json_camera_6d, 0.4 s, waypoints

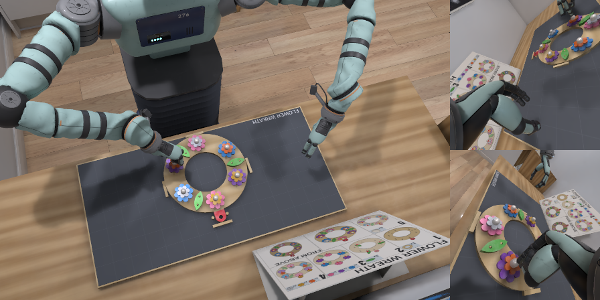R -153 31 1141, -4 41 91, 95 29 -8, 0, tips 18 37 67, 15 39 104, 5 37 62. L 254 -14 1129, -5 41 91, 46 -80 39, 40, tips 12 -13 105, 20 -66 105, 5 -66 105. Base. Camera 1128, 5 -41 -91
{"right": {"position": [-0.153, 0.031, 1.141], "rotation": [0.297, -0.866, 0.403, 0.954, 0.289, -0.083], "gripper": 0.000, "thumb": [0.018, 0.037, 0.067], "index": [0.015, 0.039, 0.104], "middle": [0.005, 0.037, 0.062]}, "left": {"position": [0.254, -0.014, 1.129], "rotation": [-0.888, -0.435, 0.151, 0.458, -0.801, 0.385], "gripper": 0.040, "thumb": [0.012, -0.013, 0.105], "index": [0.020, -0.066, 0.105], "middle": [0.005, -0.066, 0.105]}, "base": [0.000, 0.000, 0.000]}

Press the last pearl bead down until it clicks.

{"right": {"position": [-0.173, 0.030, 1.093], "rotation": [0.298, -0.865, 0.404, 0.953, 0.291, -0.080], "gripper": 0.000, "thumb": [0.018, 0.037, 0.067], "index": [0.014, 0.040, 0.104], "middle": [0.005, 0.037, 0.062]}, "left": {"position": [0.254, -0.014, 1.128], "rotation": [-0.888, -0.435, 0.152, 0.458, -0.802, 0.384], "gripper": 0.040, "thumb": [0.012, -0.013, 0.105], "index": [0.020, -0.066, 0.105], "middle": [0.005, -0.066, 0.105]}, "base": [0.000, 0.000, 0.000]}
